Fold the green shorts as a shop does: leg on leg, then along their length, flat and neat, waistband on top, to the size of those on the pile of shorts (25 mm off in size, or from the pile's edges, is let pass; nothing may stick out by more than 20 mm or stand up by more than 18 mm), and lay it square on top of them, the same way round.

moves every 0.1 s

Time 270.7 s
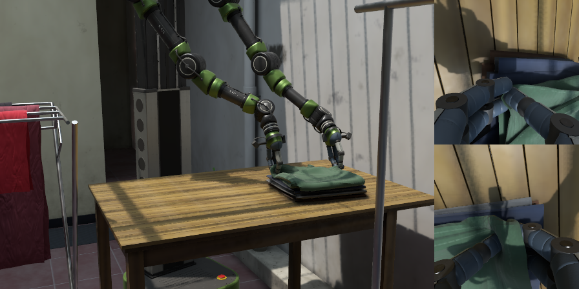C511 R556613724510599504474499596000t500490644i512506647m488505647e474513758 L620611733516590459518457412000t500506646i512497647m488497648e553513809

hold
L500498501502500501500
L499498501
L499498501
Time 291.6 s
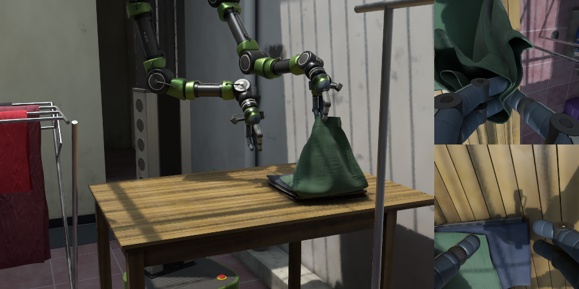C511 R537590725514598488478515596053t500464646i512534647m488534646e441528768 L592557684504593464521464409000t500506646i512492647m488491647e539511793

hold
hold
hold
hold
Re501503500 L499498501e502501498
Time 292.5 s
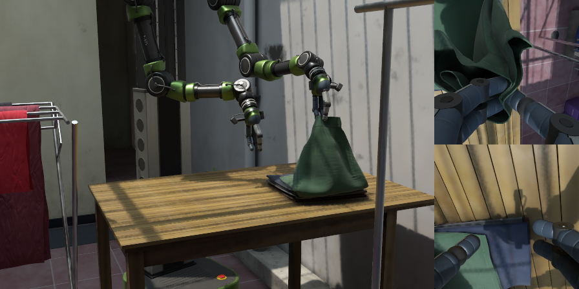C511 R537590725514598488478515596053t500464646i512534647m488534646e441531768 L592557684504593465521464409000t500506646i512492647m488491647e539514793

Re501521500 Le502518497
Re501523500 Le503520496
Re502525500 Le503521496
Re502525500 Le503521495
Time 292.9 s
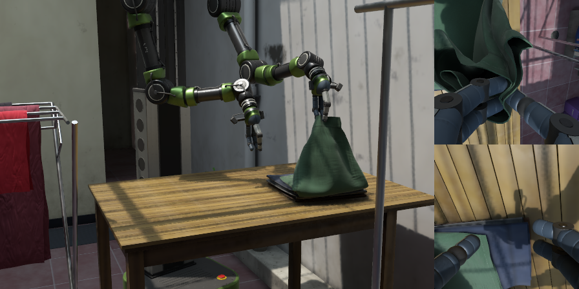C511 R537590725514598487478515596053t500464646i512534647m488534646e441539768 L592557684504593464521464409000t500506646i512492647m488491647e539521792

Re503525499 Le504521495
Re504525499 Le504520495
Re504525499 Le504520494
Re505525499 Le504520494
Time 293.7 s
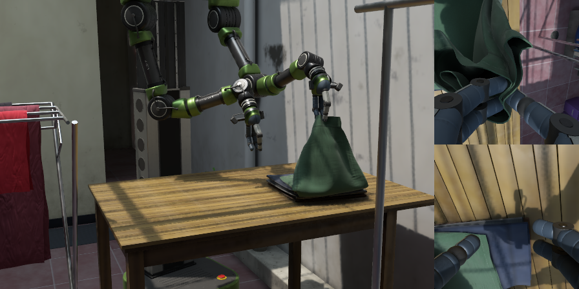C511 R537590725515598487478516596053t500464646i512534647m488534646e442555767 L592557684504593464521464409000t500506646i512492647m488491647e541536790

R499500501e504511499 Le503508496
Re503507499
hold
hold
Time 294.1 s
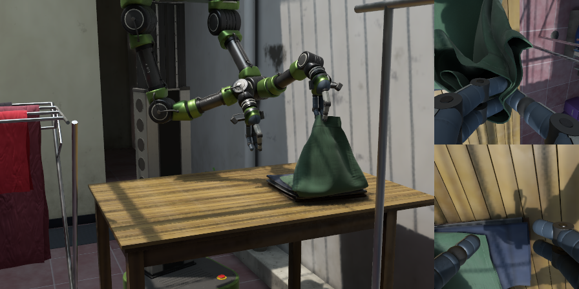C511 R537590725514598488478515596053t500464646i512534647m488534646e443559767 L592557684504593464521464409000t500506646i512492647m488491647e541539789

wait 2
R501501500t500495500i500505500m500505500
R503501500499500500500t500490500i500511500m500511500
R505502499
R508503499i500506500
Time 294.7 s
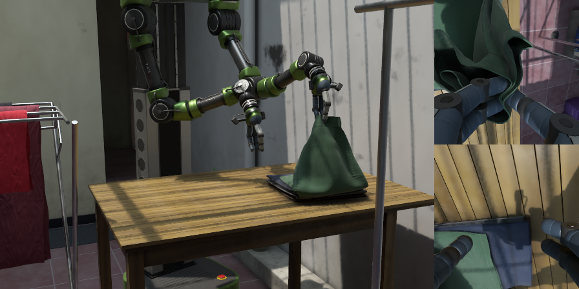C511 R539591725514598487478516596071t500455646i512544647m488544647e444558767 L592557684504593464521464409000t500506646i512492647m488491647e541538789

R510504498500499500500
R513505497501498501500
R515506496501497501500
R518506495501497501500
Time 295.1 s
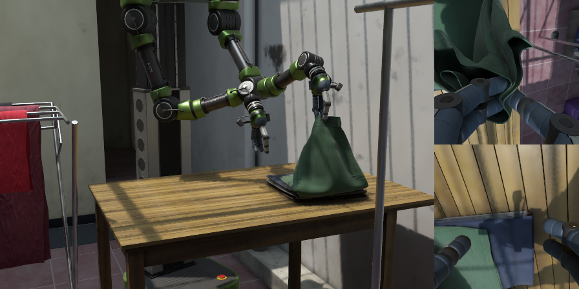C511 R543593724513598488476515596073t500454646i512544647m488545646e448557766 L592557684504593464521464409000t500506646i512492647m488491647e541538789

R520507495500497501500
R522508495500497501500
R523509495501496501500
R524510495501496501500
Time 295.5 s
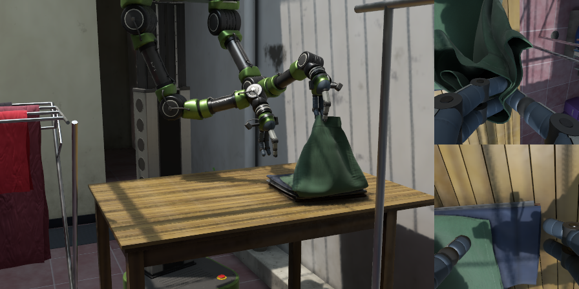C511 R551596722512599489472514595073t500454646i512544647m488545646e455555764 L592557684504593464521464409000t500506646i512492647m488491647e541539789

R525510494501496501500
R526511494501496502500
R528511493501496502500
R530512492502496502500
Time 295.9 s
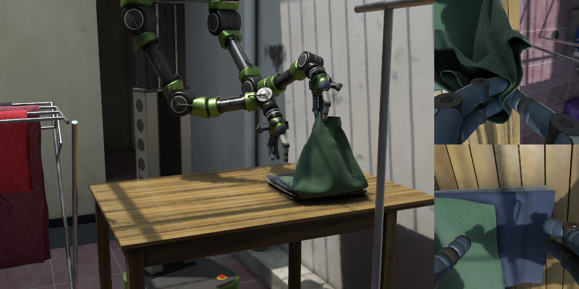C511 R561600719510599491467512594073t500454646i512544647m488545646e464551762 L592557684504593464521464409000t500506646i512492647m488491647e541539789

R531512491502496502500
R532512491502496503500
R528512493501496503500
R523512495501497502500
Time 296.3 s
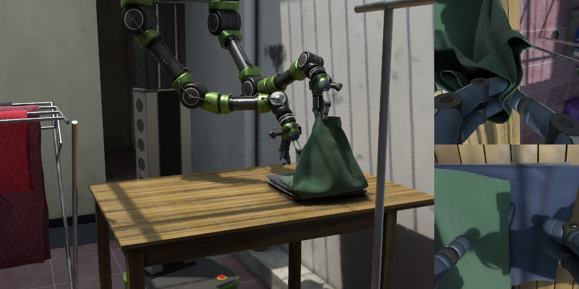C511 R570604717507600494463508592073t500454646i512544647m488545646e476543758 L592557684504593464521464409000t500506646i512492647m488491647e541539789

R514513497501498501500 L498499501
R507513498
R502513500500499500500
R500512500
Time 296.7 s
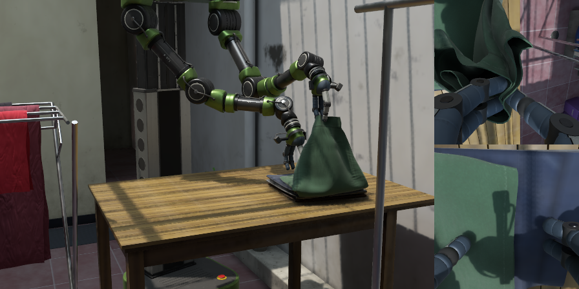C511 R574609716506600495461507592073t500454646i512544647m488545646e482538756 L592557684504593464521464409000t500506646i512492647m488491647e541539789

R499511500
R498511500
R498510500 L499499500
R498509501
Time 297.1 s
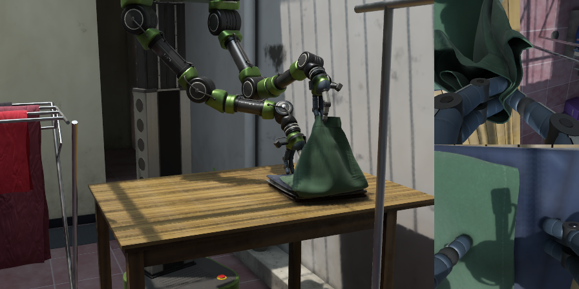C511 R574614715506600494461507592073t500454646i512544647m488545646e483537756 L592557684504593464521464409000t500506646i512492647m488491647e541539789

R499507501
R498506501
R498505500
R498505500i500501500
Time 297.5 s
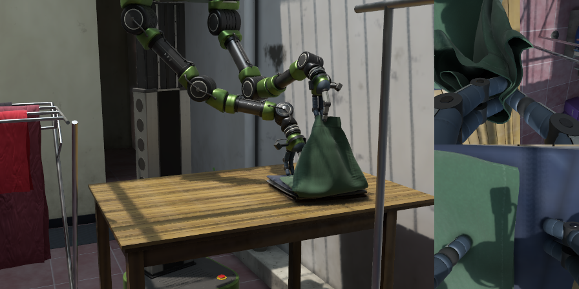C511 R575615716506600495461507592073t500454646i512545646m488545646e484536756 L592557684504593464521464409000t500506646i512492647m488491647e541539789

hold
hold
hold
hold
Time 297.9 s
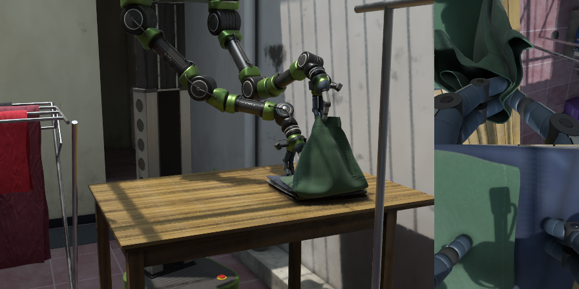C511 R575615715505600495460507592074t500454646i512545646m488545646e485535755 L592557684504593464521464409000t500506646i512492647m488491647e541539789

Ri500500501
Rt500499500
Ri500500502
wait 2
R498504500498500499500t500502500i500498501m500498500
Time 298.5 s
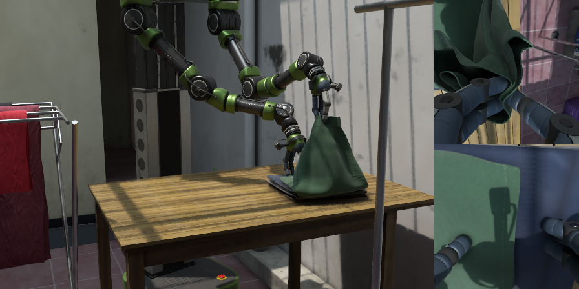C511 R575615715505600495460506592074t500454646i512545647m488545646e485535755 L592557684504593464521464409000t500506646i512492647m488491647e541539789

R498504499496501498500t500505500i500495500m500495500
R499504498m500495500
R499504497t500505500m500495500
R499504496497500498500t500505500m500495500
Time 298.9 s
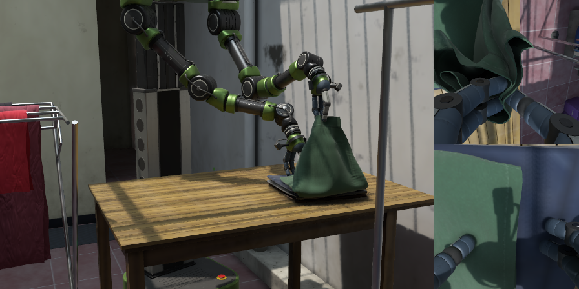C511 R575615715506600493461509592067t500459646i512547646m488540646e485535756 L592557684504593464521464409000t500506646i512492647m488491647e541539789

R499504495t500505500i500494501m500495500
R500504495497500498500t500505500i500498501m500495500
R499504495497500498500t500505500i500498501m500495500
R499504496t500505500i500498501m500495500
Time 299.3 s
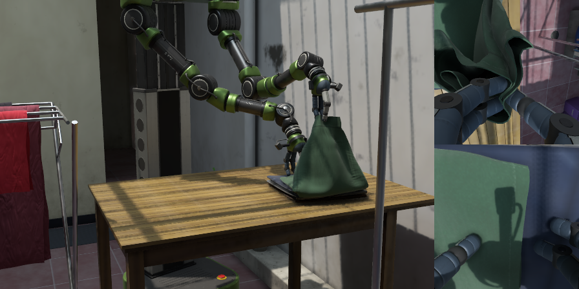C511 R576615714507599492461510591061t500465646i512552645m488534646e485534755 L592557684504593464521464409000t500506646i512492647m488491647e541538789

R499505496497500498500t500505500i500497501m500495500
R499505496496500498500t500505500i500497501m500495500
R499505496t500505500m500495500
R499505496496500498500t500505500i500496502m500495500
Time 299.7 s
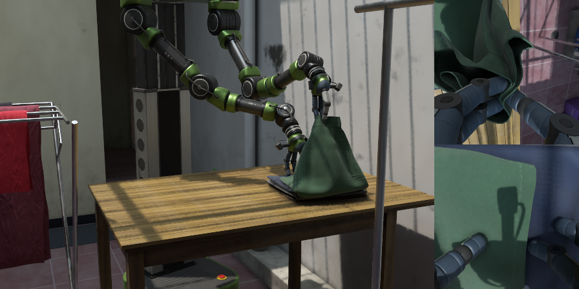C511 R576615712507599490461512591054t500471646i512556645m488528647e486534755 L592557684504593464521464409000t500506646i512492647m488491647e541538789

R499505496496500498500t500505500i500495502m500495500
R499505496495501497500t500505500i500495502m500495500
R498506496495501497500t500505500i500495502m500495500
R498506496495501497500t500505500i500494502m500495500
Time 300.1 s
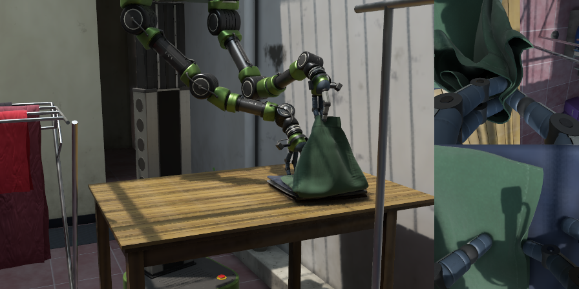C511 R577614711508599487461515591048t500477646i512561644m488523647e486533755 L592557684504593464521464409000t500506646i512492647m488491647e541538789

R498507497494500497500t500505500i500494502m500495500
R498507496493500497500t500505500m500495500
R498507497493500497500t500505500i500493503m500495500
R498507496492501496500t500505500m500495500
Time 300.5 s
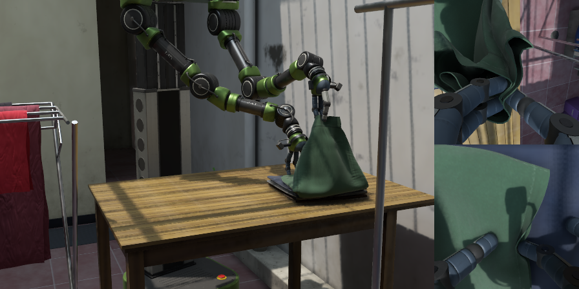C511 R578614710509598484461519590042t500483646i512566643m488518647e487533755 L592557684504593464521464409000t500506646i512492647m488491647e541538789

R498508496491501496500t500506500m500494500
R498509496490501495500t500506500i500491504m500494500
R497510497489501495500t500506500i500490504m500494500
R497510497489501494500t500506499i500490504m500493499
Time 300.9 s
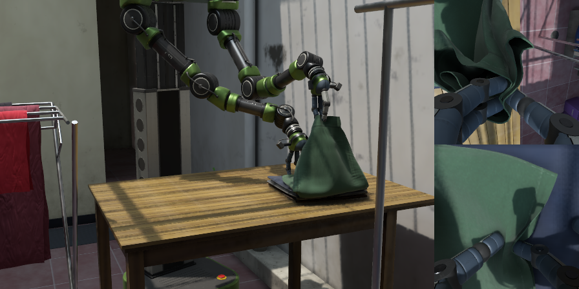C511 R578613709511597478462524589037t500489646i512571642m488514647e487533756 L592557684504593464521464409000t500506646i512492647m488491647e541538789

R497511497t500506499i500489504m500493499
R496512497492501495500t500505500m500494500
Rt500505500m500494500
Rt500505500m500494500
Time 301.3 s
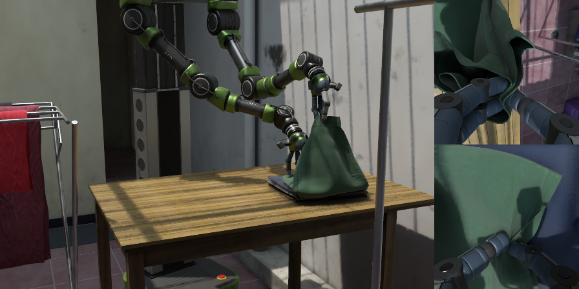C511 R579613708513596475461528588030t500494646i512575640m488508648e487533756 L592557684504593464521464409000t500506646i512492647m488491647e541538789

Rm500492499
Rt500505497i500482506m500494497
Rt500512494i500476507m500488494
Rt500517490i500471507m500484492
Rt500517491i500470507m500483492
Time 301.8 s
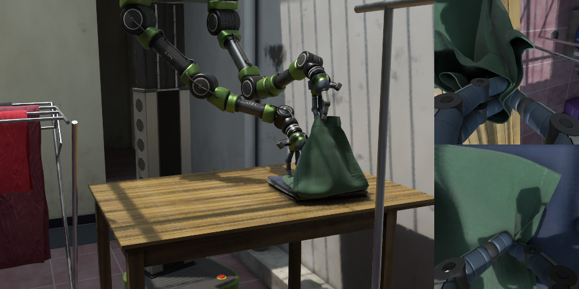C511 R579613709513596475461528588026t500498645i512573641m488508648e487533756 L592557684504593464521464409000t500506646i512492647m488491647e541538789

Ri500471507
hold
hold
hold
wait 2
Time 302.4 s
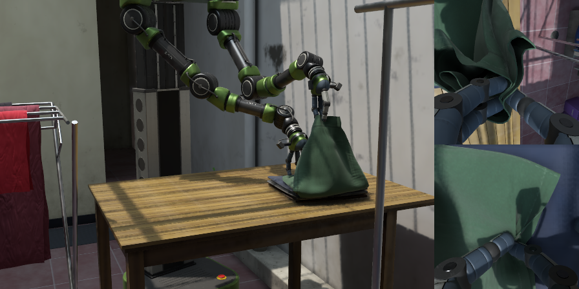C511 R579613709513596476461527588024t500499644i512572641m488508648e487533756 L592557684504593464521464409000t500506646i512492647m488491647e542538789

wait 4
R495511498494502496500t500510494i500472507m500486493
R495509498495502497500t500494499i500471506m500501497
R495505499496502497500t500480501i500462506m500517499
R495501499497501497500t500475502i500462505m500523499
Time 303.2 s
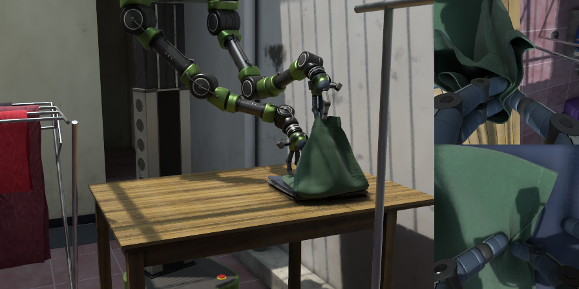C511 R579613709512596476462527589031t500487645i512555645m488516647e487533756 L592557684504593464521464409000t500506646i512492647m488491647e541538789

R495497500498501498500t500474501i500464502m500521500
R495492502500500499500t500485500i500473499m500511499
R496487505503500500500i500486499m500504500
R495486507505500501500i500499500
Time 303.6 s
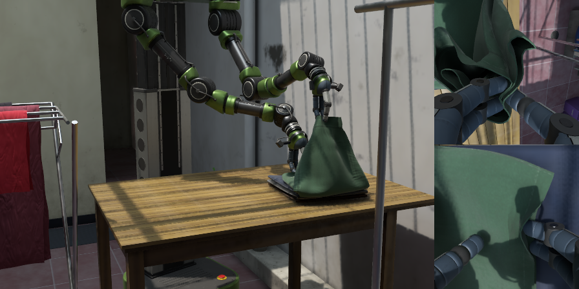C511 R578611709512597478462525589043t500468645i512524645m488531646e483537757 L593557684504593464521464409000t500506646i512492647m488491647e541539789

R496488507506500502500i500506501
R496491507506500502500
R496493507506500503500
R496493507506499502500
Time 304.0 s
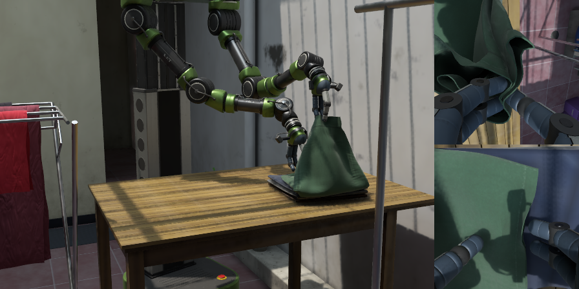C511 R577608712509598485462517591046t500468645i512530646m488531647e482537757 L592557684504593464521464409000t500506646i512492647m488491647e541539789

R495495507505499502500
R496496507505500502500
R496498506
R497498504503500501500
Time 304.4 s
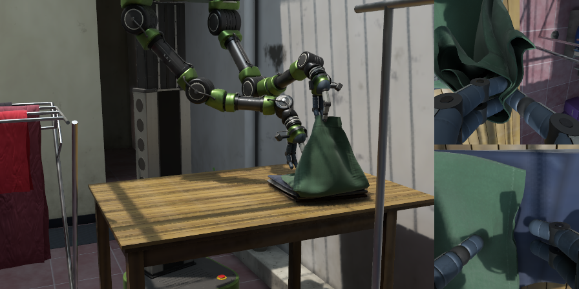C511 R576606714507599490461512591046t500468645i512530646m488531647e482538757 L592557684504593464521464409000t500506646i512492647m488491647e541539789

hold
hold
R499499500
hold
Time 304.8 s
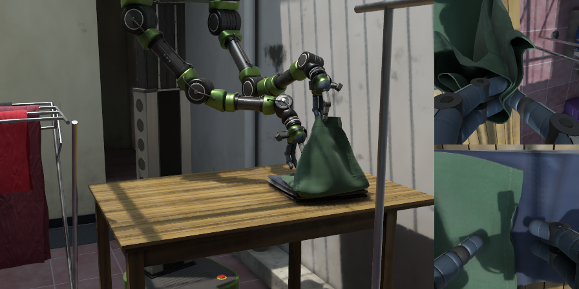C511 R576607714507599492461511591046t500468645i512530646m488531647e482538757 L592557684504593464521464409000t500506646i512492647m488491647e541539789

hold
hold
Rm500499500
R499499499t500509500i500491500m500491500
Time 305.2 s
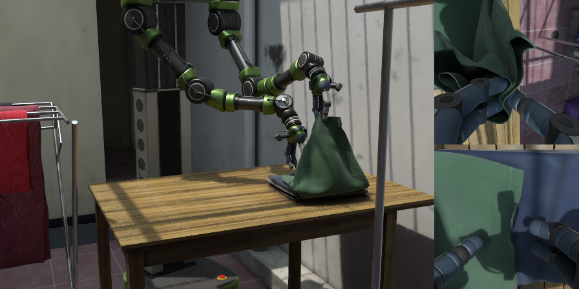C511 R576607714507599492461511591045t500468645i512530646m488530647e482538757 L592557684504593464521464409000t500506646i512492647m488491647e541539789

R500499498500500499500t500511500i500489500m500488500
R501499495500499498500t500511500i500488500m500488500
R503499493500498497500t500511500i500489500m500489500
R504500490500498496500t500506499i500495499m500495499
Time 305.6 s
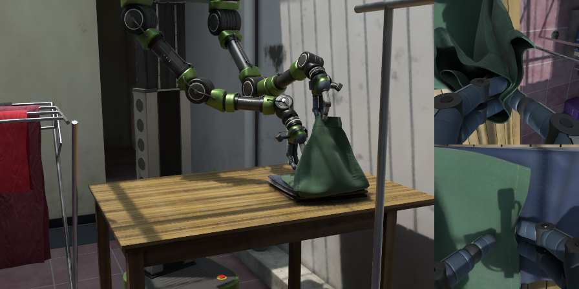C511 R577607713509599492460511591017t500482645i512516646m488516647e482537756 L592557684504593464521464409000t500506646i512492647m488491647e541539789

R505500488500498495500t500502500i500498500m500497500
R505500487500497495500t500504499i500497499m500496499
R505500488500497495500t500512495i500490497m500490496
R505501489499497496500t500501500i500499500m500499500
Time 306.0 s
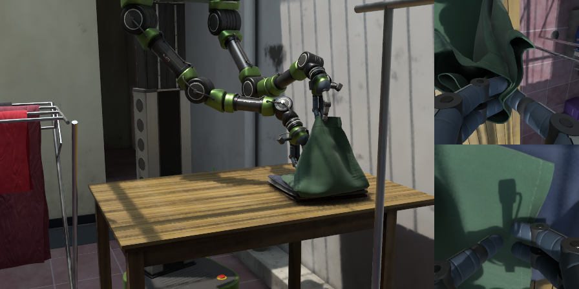C511 R579607708515599492458514590003t500490642i512510645m488510644e482537754 L592557684504593464521464409000t500506646i512492647m488491647e541539789

R504501490499497496500t500506498i500495499m500494499
R504502491499498496500t500495503i500503502m500504502
R503503492500498497500t500501500i500498500m500499500
R502506493500498497500t500496502i500503501m500504501
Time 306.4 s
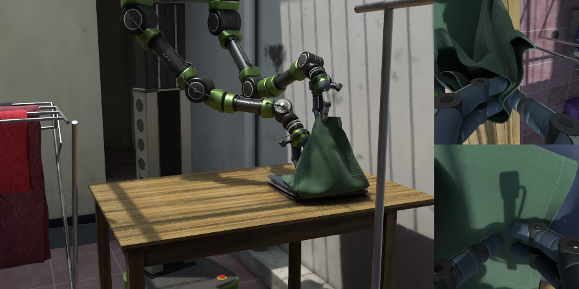C511 R581608705519598492456516588005t500488644i512511646m488511646e482536752 L592557684504593464521464409000t500506646i512492647m488491647e541539789

R502507494i500502501m500503501
R501509495499498498500
R501508496
R499509497499499499500
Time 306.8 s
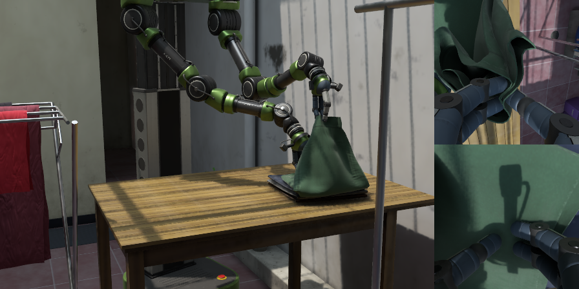C511 R582611703521597491454517587010t500486645i512513647m488513646e483535751 L592557684504593464521464409000t500506646i512492647m488491647e541539789

R499507499
R499505500
R499503500
Ri500501500
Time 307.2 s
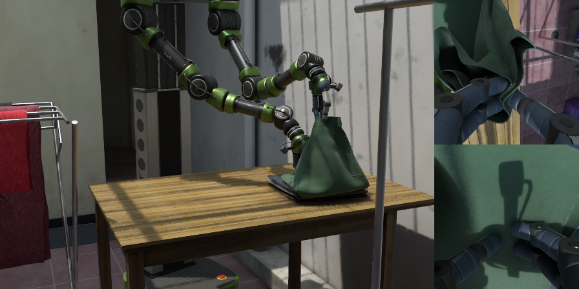C511 R582613703521597491454518587010t500486645i512512646m488513646e485533750 L592557684504593464521464409000t500506646i512492647m488491647e541539789

R498501501
R498501503
R498501504
R497501506i500502501
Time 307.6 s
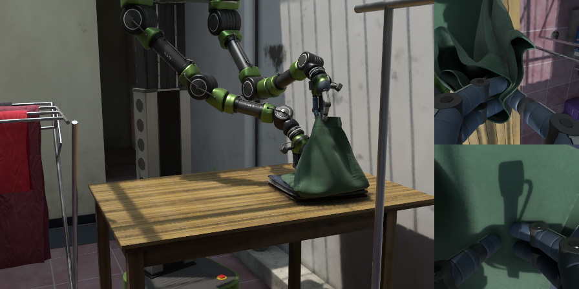C511 R582613703521597491454518587009t500486645i512511645m488513646e485533750 L592557684504593464521464409000t500506646i512492647m488491647e541539789

R497500507i500503502
R497500508i500504502
R497500508
R497500508i500506502
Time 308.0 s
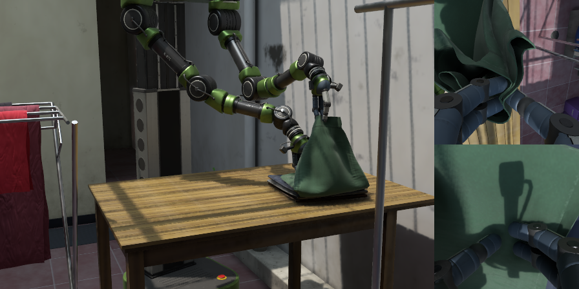C511 R582613705521597491454518587009t500486645i512510645m488513646e484535751 L592557684504593464521464409000t500506646i512492647m488491647e541539789

R497500508
R497500508i500507503
R497501508i500507503
R497501508i500508503
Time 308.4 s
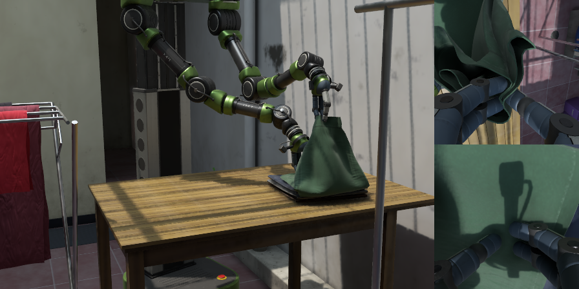C511 R582613707521597491454518587009t500486645i512511646m488513646e483536753 L592557684504593464521464409000t500506646i512492647m488491647e541539789

R497501507
Ri500509503
R497501504
hold
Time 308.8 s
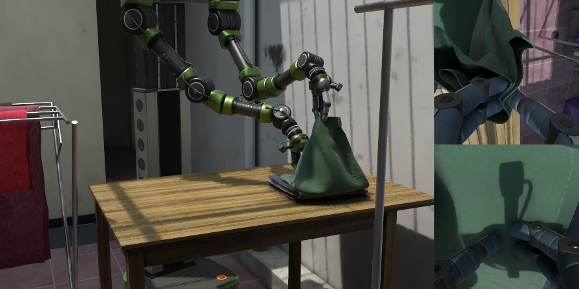C511 R582613709521597491454518587009t500486645i512511646m488513646e482537753 L592557684504593464521464409000t500506646i512492647m488491647e541539789

Ri500510503
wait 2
R498499502i500511503
R498498502
R497494502i500510503
